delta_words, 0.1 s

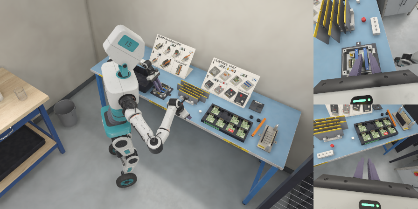R 281 1300 1068, 50 82 27, 48 0 -88, 15. L 89 1458 1498, 47 82 -32, -55 0 -83, 26. Base. Camera 1505, 3 74 67, 100 -4 0

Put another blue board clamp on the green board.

R right 0 L right 0 tipaway 0 B500500500
